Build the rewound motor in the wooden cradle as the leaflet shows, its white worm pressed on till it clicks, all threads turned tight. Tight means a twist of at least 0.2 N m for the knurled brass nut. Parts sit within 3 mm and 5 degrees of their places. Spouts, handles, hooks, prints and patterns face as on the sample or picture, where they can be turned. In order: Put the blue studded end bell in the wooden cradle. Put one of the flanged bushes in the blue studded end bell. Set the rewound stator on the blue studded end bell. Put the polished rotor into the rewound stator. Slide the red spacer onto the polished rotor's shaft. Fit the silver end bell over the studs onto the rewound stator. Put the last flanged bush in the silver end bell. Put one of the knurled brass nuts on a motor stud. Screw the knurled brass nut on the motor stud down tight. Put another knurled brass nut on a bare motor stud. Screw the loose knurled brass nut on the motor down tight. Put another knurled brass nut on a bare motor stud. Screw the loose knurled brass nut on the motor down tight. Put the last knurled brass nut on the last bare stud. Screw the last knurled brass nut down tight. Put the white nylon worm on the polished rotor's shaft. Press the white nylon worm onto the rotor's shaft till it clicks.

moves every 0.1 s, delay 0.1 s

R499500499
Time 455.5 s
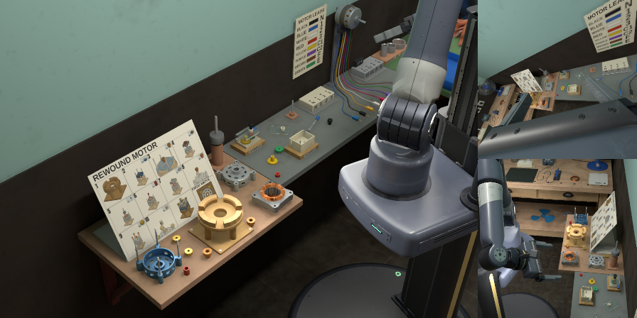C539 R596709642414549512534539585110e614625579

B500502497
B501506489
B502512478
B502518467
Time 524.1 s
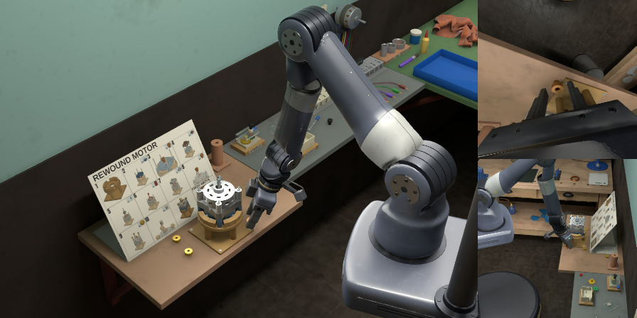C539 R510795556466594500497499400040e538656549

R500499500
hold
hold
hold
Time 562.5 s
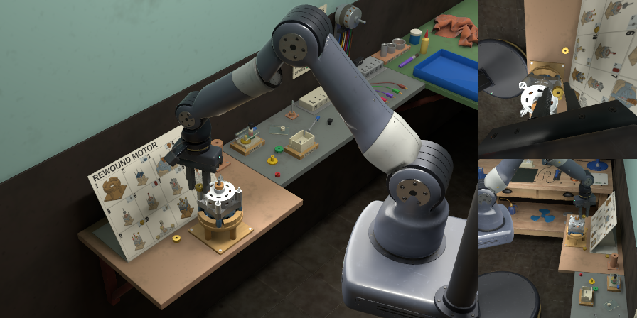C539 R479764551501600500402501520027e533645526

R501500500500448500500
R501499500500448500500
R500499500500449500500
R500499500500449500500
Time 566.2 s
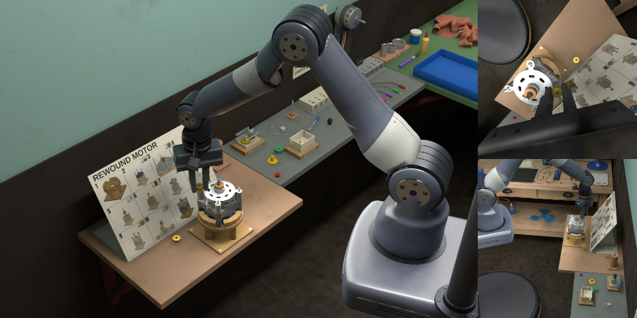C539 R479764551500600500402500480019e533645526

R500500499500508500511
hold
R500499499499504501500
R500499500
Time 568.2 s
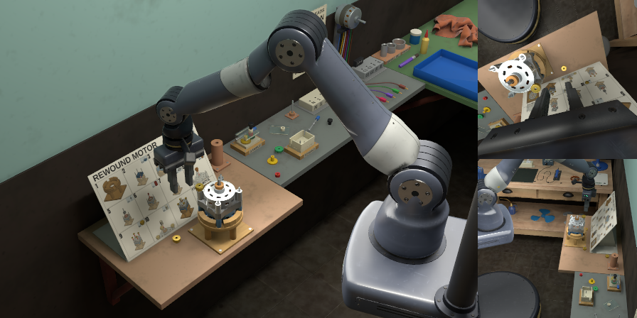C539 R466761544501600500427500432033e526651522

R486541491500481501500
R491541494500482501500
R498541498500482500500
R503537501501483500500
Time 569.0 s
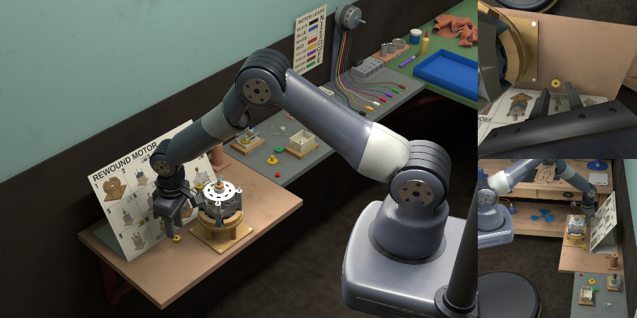C539 R463792542500600500465500406033e515669524

hold
hold
R500499500
hold
R501501500
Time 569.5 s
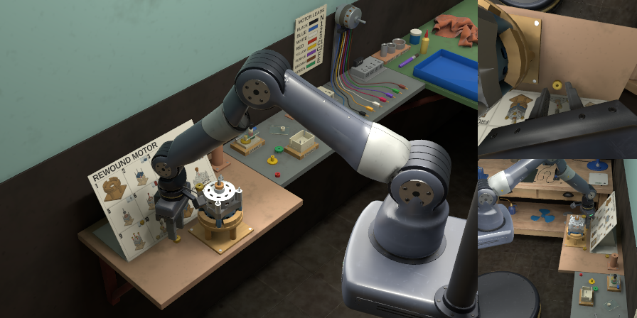C539 R463792542500600500466500406033e515669524

R501507500
R501513501
R501514501
R501511500
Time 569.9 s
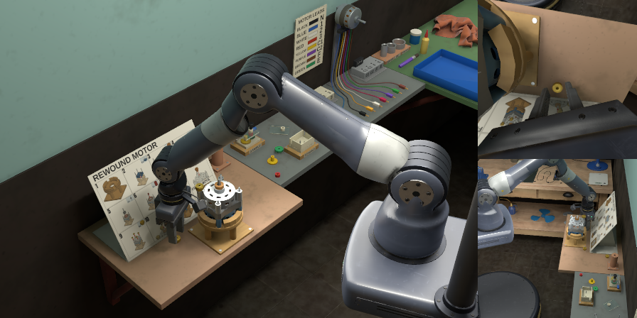C539 R463797543500600500466500406033e514672525

R501506500
R500502500
hold
R501499500500500500480
hold
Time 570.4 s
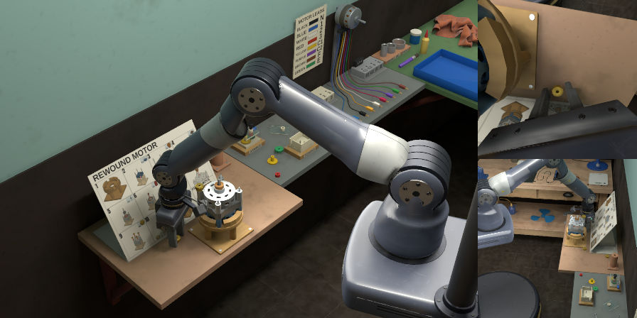C539 R463799543500600500466500406033e513674525

hold
hold
hold
hold
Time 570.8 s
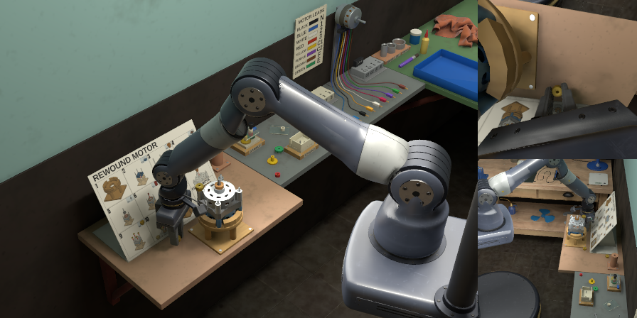C539 R463799543500600500466500406018e513674525

R500499500500500500492
hold
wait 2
R501494500
R501488500
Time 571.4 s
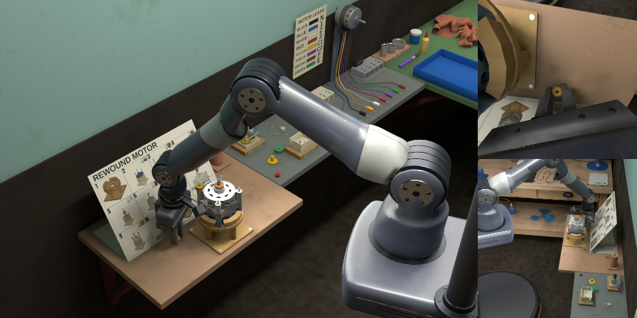C539 R463798542501600500466500406018e513673525

R499483499500498500500
R496480497500496500500
R495469497500492500500
R496458497500489500500
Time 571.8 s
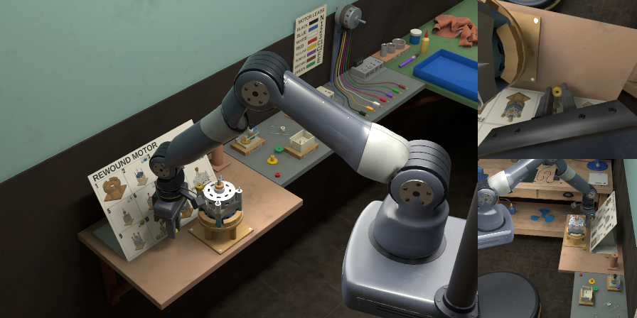C539 R462788542501600500473500404018e516667523

R497451498500487500500
R501449499499487500500
R509450502499486500500
R518453505500485500500
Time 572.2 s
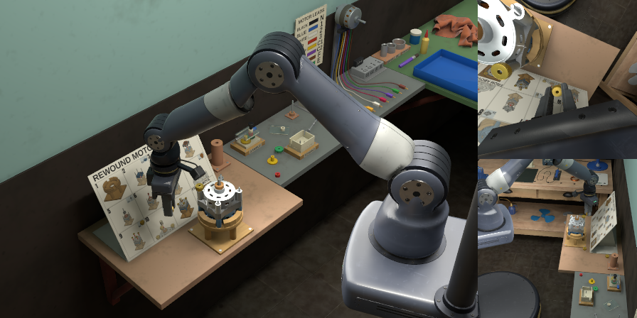C539 R462767541500600499493499400018e524654521

R528461507500484500500
R538468509500484500500
R544477510500485500500
R548484511500486500500
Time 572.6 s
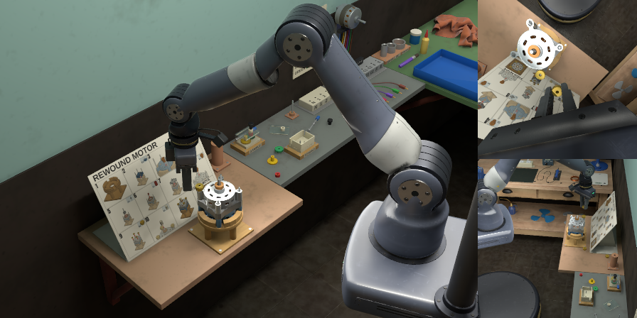C539 R475753544500600499514499401018e534643521

R549492511500486499500
R549497511500485499500
R542507510500485500500
R533516508501486500500
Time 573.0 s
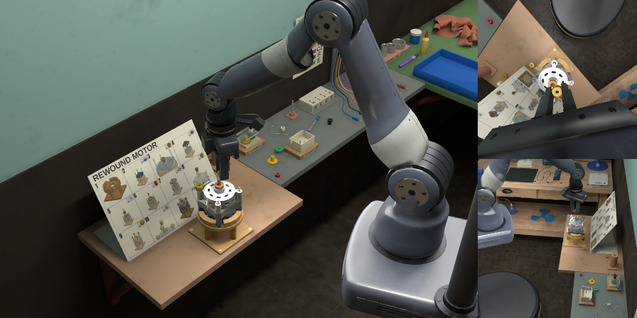C539 R498752550500600499538499408018e549632522

R520519505501489500500
R509517502500492500500
R503511500
R501504500
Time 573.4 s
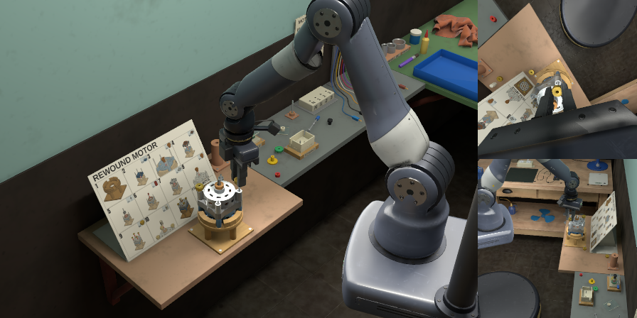C539 R503759551500600499549499413018e548634525

hold
hold
R501502499
R501504498
R501505499
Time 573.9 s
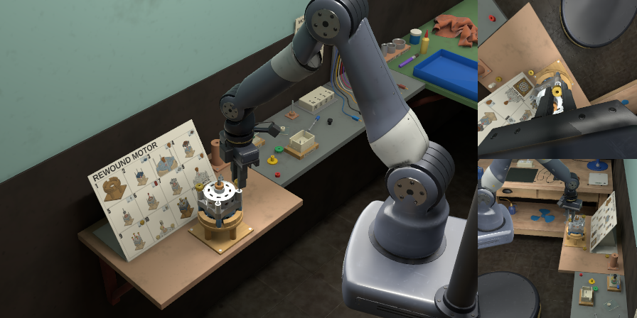C539 R503760551500600499549499413018e548634525

R501505500
R501505500
R500506500
R500504500
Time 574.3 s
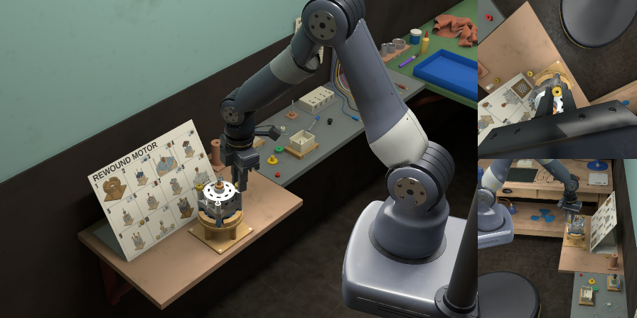C539 R503762550500600499549499413018e546635526

hold
R500501499
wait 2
R500501499500522500500
R500501500500544500500
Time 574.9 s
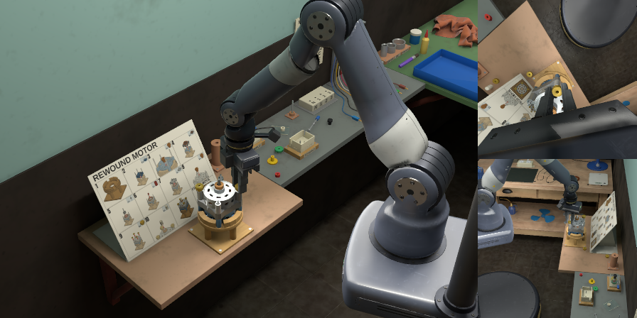C539 R503763550500600499546499411018e546635526

R500501500500552500500
R500501500500553500500
R500501500500553500500
R500501500499553500500
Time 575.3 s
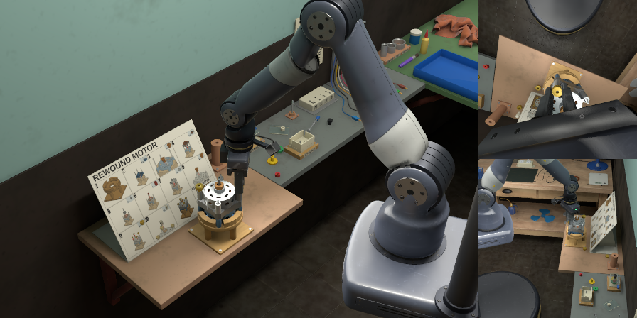C539 R503763550500600500470500404018e546635525

R500501500499553500500
R500501500500553500500
R500501500499553500500
R500501501499553500500
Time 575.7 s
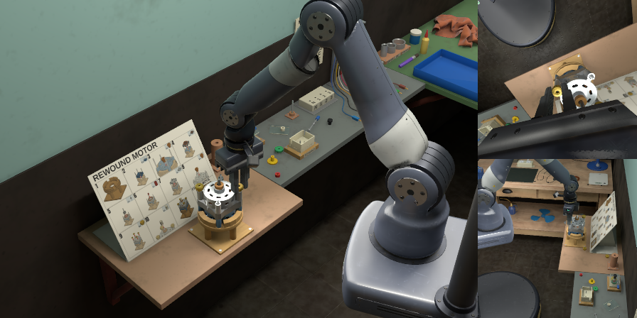C539 R503763550500600500416500446018e546635525

R500501501500553500500
R501501501500553501500
R501501501500554501500
R501501501500554500500
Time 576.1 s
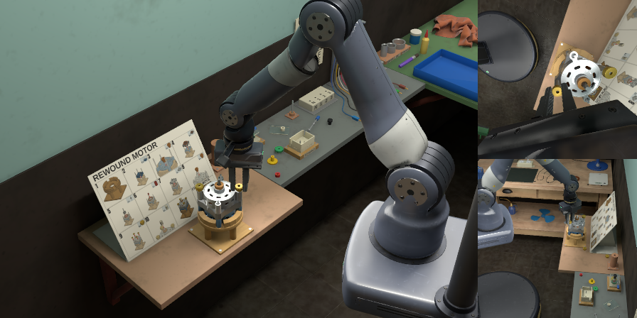C539 R503763550501600500402501522018e546636525

R501501501500553500500
R501501500500553500500
R501501500500553500500
R501501500500553500500
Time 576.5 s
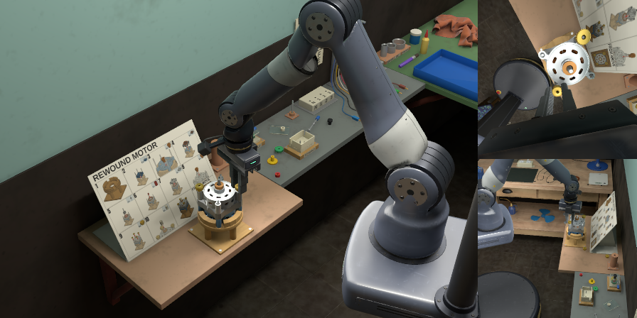C539 R503763550501600500457501590018e545636525

R502501500500553500500
R502501500500549500510
R502501500500531500509
R502501500500512500500
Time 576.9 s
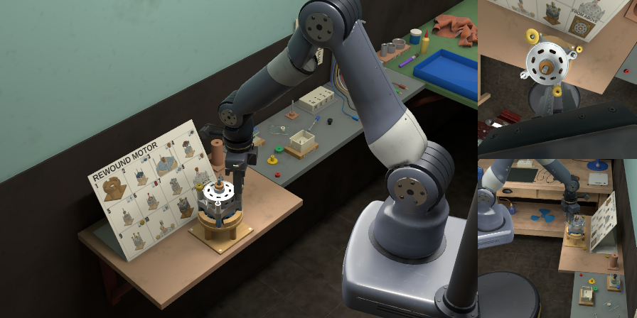C539 R503763550502600500527500596023e545636526

hold
hold
hold
R500499500500477501500
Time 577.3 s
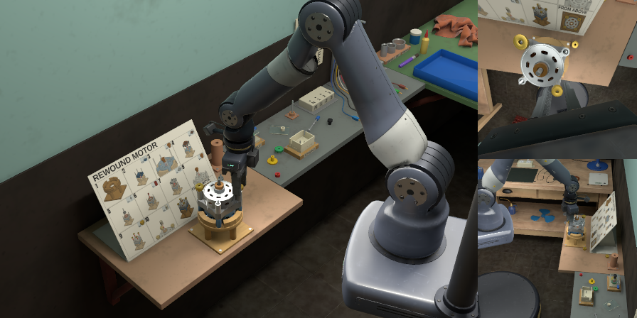C539 R503763550502600500532500595027e545636526

R500499500500453501500
R501500500500445500500
R501500500500445500500
R501500500500446500500
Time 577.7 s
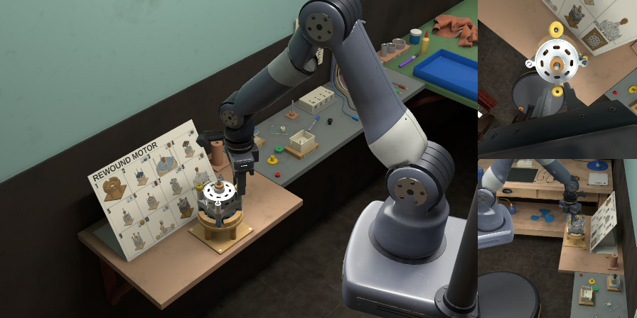C539 R503763550501600500467501595027e545636526

R501499500500445500500
R500499500500445500500
R500499500500446500500
R501500500500445500500
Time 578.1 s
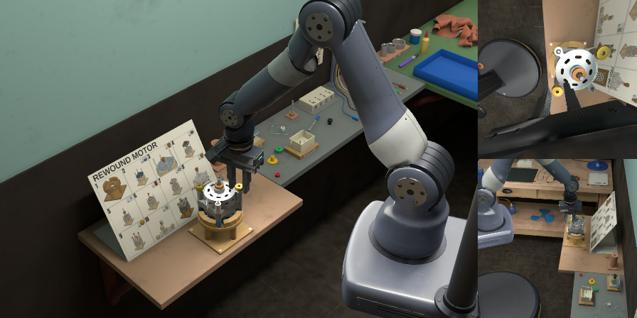C539 R503763550501600500405501530027e545636526

R501500500500444501500
R501500500500445501500
R501499500501446500500
R500499500501445500500
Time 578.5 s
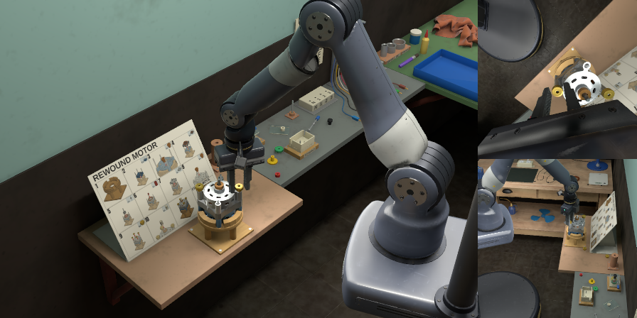C539 R503763550500600500414500449027e546636526

R500500499500445500500
R501500500500445500500
R501499500500445500500
R501499500500444500500
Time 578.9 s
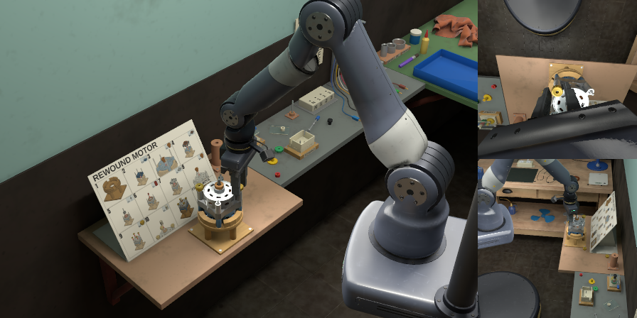C539 R503763550500600499470499405027e546636526

R500500500500444500500
R501500500500444500500
R501499500501445500500
R501499500501445501500
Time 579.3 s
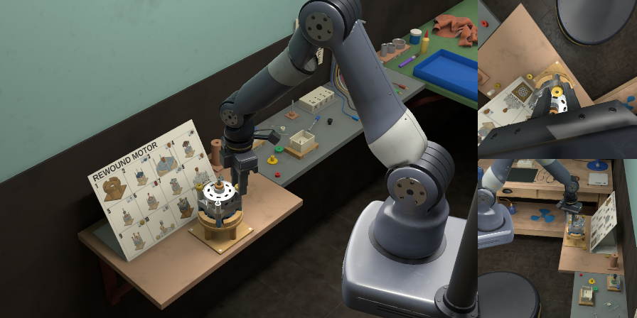C539 R503763550500600499560499420027e546636526

R500500500500445501500
R501500500500445500500
R501500500500445500500
R501499500500444500500
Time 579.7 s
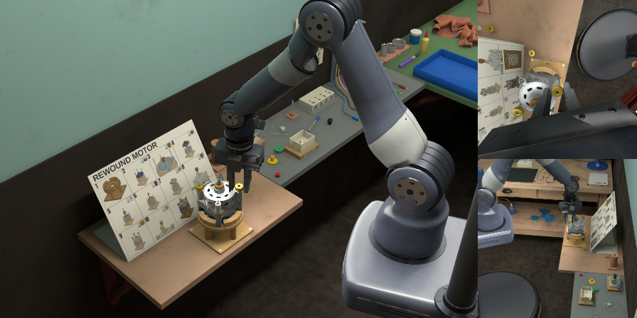C539 R503763550501600499600499491027e545636526

R501499500501445500500
R500499500501445500500
R500500500500449500500
R501500500500469501500
